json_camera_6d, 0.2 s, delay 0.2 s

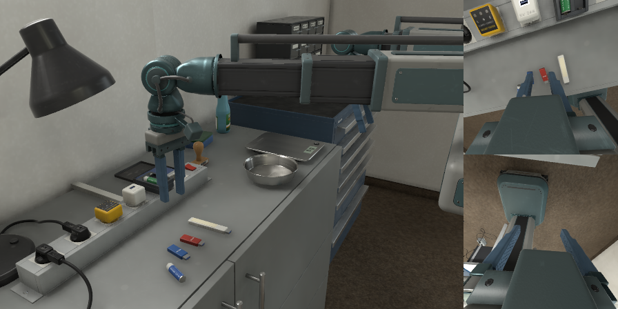R 387 -89 1139, 31 93 20, 51 -35 78, 80. L -121 76 805, 1 92 40, 66 -30 69, 31. Camera 1294, -1 -92 -39
{"right": {"position": [0.387, -0.089, 1.139], "rotation": [-0.799, 0.141, 0.585, 0.514, -0.347, 0.785], "gripper": 0.080}, "left": {"position": [-0.121, 0.076, 0.805], "rotation": [-0.754, -0.254, 0.606, 0.657, -0.304, 0.690], "gripper": 0.031}}

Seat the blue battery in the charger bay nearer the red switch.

{"right": {"position": [0.387, -0.088, 1.139], "rotation": [-0.798, 0.142, 0.585, 0.514, -0.347, 0.785], "gripper": 0.080}, "left": {"position": [-0.107, 0.117, 0.711], "rotation": [-0.643, -0.294, 0.707, 0.766, -0.259, 0.589], "gripper": 0.031}}
